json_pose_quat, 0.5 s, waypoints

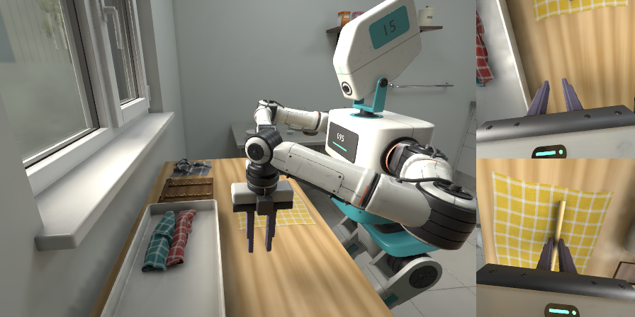R 407 6 15, 0 0 -100, 100 2 0, 14. L 474 303 76, 1 -9 -100, -100 -1 -1, 32. Base. Camera 561 803 485, -7 -94 -34, -100 8 -1
{"right": {"position": [0.407, 0.006, 0.015], "rotation": [0.001, 0.702, 0.712, 0.002], "gripper": 0.014}, "left": {"position": [0.474, 0.303, 0.076], "rotation": [0.029, 0.710, -0.702, 0.033], "gripper": 0.032}, "base": [0.000, 0.000, 0.000]}

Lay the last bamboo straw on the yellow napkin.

{"right": {"gripper": 0.029}}
